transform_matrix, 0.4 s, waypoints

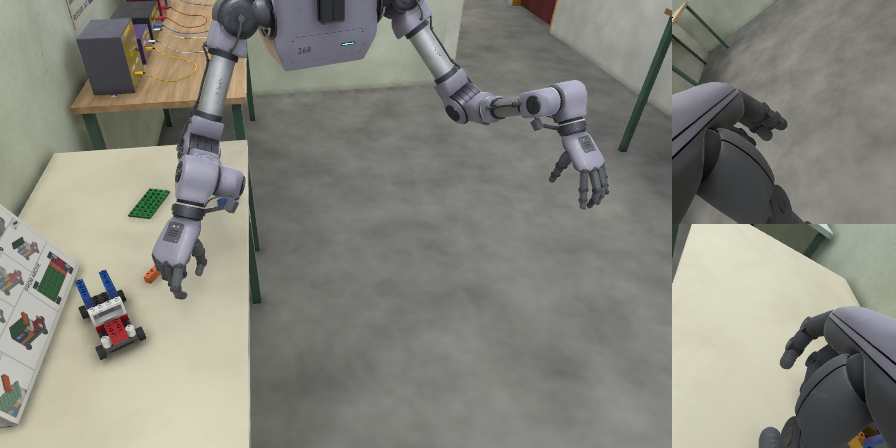R 525 -485 106, 7 -2 -100, 74 -67 6, 35, tips 15 12 113, 24 81 115, 5 44 74, -11 40 66, -27 38 59. L 592 425 134, 0 0 -100, -100 0 0, 96, tips 15 12 123, 26 -105 124, 5 -106 125, -16 -106 122, -40 -102 103. Base. Camera 1315 -492 846, -72 30 -62, 39 92 0
right matrix: 0.674 0.736 0.065 0.525 0.739 -0.674 -0.021 -0.485 0.028 0.062 -0.998 0.106; gripper: 0.035; thumb: 0.015 0.012 0.113; index: 0.024 0.081 0.115; middle: 0.005 0.044 0.074; ring: -0.011 0.040 0.066; little: -0.027 0.038 0.059
left matrix: 0.000 -1.000 0.000 0.592 -1.000 0.000 0.002 0.425 -0.002 0.000 -1.000 0.134; gripper: 0.096; thumb: 0.015 0.012 0.123; index: 0.026 -0.105 0.124; middle: 0.005 -0.106 0.125; ring: -0.016 -0.106 0.122; little: -0.040 -0.102 0.103
base: 0.000 0.000 0.000

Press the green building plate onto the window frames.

right matrix: 0.921 0.390 0.027 0.534 0.390 -0.920 -0.026 -0.425 0.015 0.035 -0.999 0.077; little: -0.027 0.038 0.060
left matrix: -0.001 -1.000 0.001 0.592 -1.000 0.001 0.001 0.425 -0.001 -0.001 -1.000 0.134
